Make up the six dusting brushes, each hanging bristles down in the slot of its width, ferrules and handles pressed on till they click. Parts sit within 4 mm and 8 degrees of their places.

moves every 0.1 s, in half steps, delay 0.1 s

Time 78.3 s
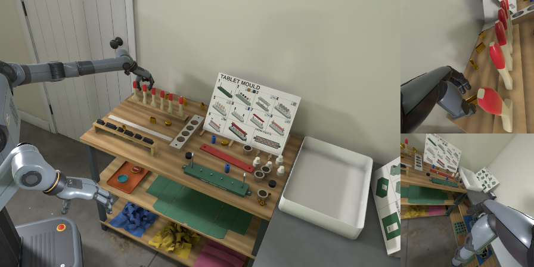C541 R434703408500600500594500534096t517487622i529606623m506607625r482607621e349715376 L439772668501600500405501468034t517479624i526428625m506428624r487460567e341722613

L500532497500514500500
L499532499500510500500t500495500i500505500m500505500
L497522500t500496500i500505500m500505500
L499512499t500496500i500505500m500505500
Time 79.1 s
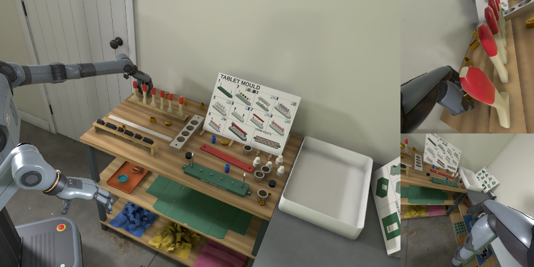C541 R434703408500600500594500534096t517487622i529606623m506607625r482607621e349715376 L439779668501600500403501474014t517470624i525438625m506439625r487460567e343723611

L499496499t500501500m500501500
L499476499t501486496i500506498m500506497r500500498
L499450501t503472488i499512494m500512493r500500497
L501418501t505462481i499517492m500517491e485470519
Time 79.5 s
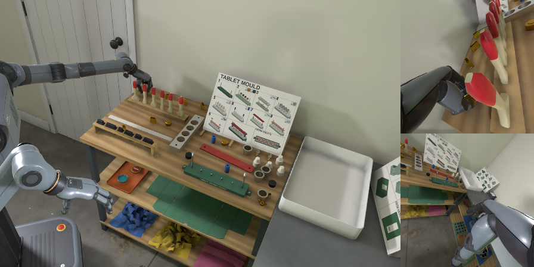C541 R434703408500600500594500534096t517487622i529606623m506607625r482607621e349715376 L439775667501600500403501474009t517468624i524442625m506442624r487460566e342723612

L501394501t505464482r500500497
L500382500i498519492m500517491r500500497
L498376496t505466483r500500497
L493384478499494499500m500518490r500500497
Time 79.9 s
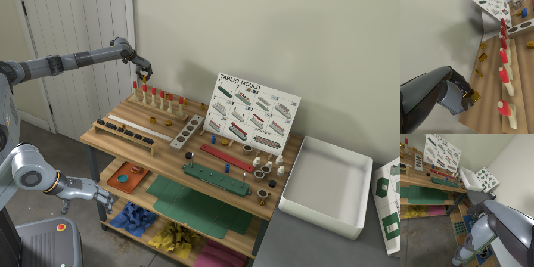C541 R434703408500600500594500534096t517487622i529606623m506607625r482607621e349714376 L439753667501600500403501474007t516465623i525441624m506442624r487460562e339715616

L487396452499488499500
L475436420500480500500r500499497
L469476395500474500500
L467506383500470500500e431520507
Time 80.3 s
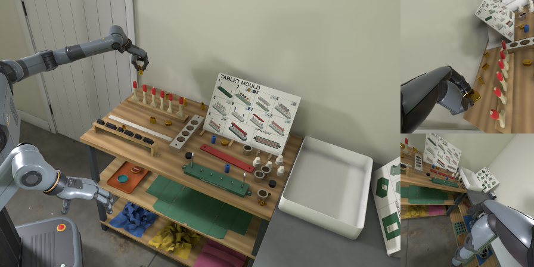C541 R434703408500600500594500534096t517487622i529606623m506607625r482607621e349714376 L435735655502600501407502463007t516465623i525441624m506442624r487459559e331712620

L466518380500470500500r500499498
L466522380500470500500
L466522380500470500500
L466522380500470500500
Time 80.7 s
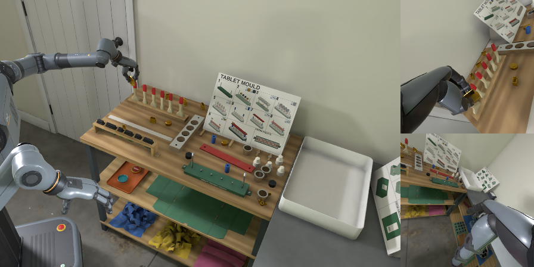C541 R434703408500600500594500534096t517487622i529606623m506607625r482607621e349714376 L427738629503600503417504444007t516465623i525441624m506442624r487458556e319716621

L466522380500470500500
L466524377499470501500
L468522378499470501500
L468520378500470500500
